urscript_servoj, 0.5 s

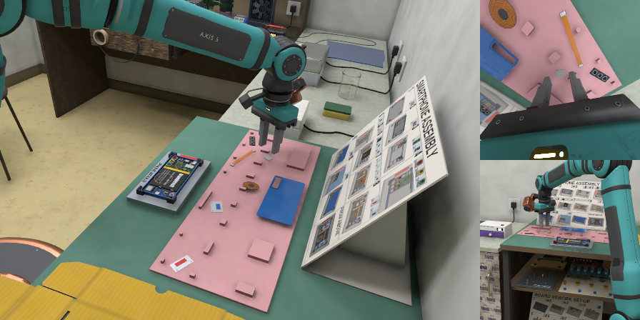R joints -41 15 94 0 72 -18, 611 482 47, 0 0 -100, -86 50 0, 35. Camera 749 -311 523, -21 81 -55, 95 31 9
servoj([-0.7204, 0.2549, 1.6354, -0.0041, 1.2494, -0.3226])
rq_move(174)

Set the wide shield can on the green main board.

servoj([-0.7189, 0.2627, 1.6390, -0.0011, 1.2371, -0.3005])
rq_move(197)
